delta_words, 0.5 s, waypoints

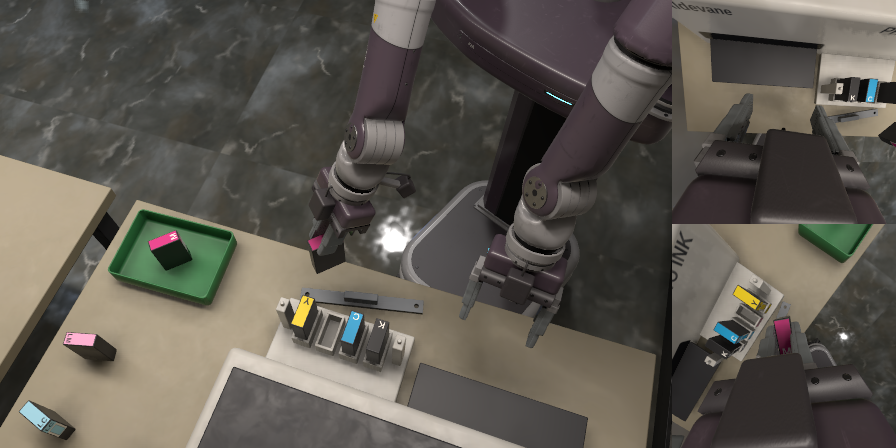R -73 814 427, -37 91 -17, -41 0 91, 21. L 175 791 280, -20 90 -39, -90 -1 44, 84. Base. Camera 1793, -6 87 49, 100 7 0

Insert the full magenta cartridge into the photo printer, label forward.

R right 8 up 32 near 60 ccw 35 close 21 L right 0
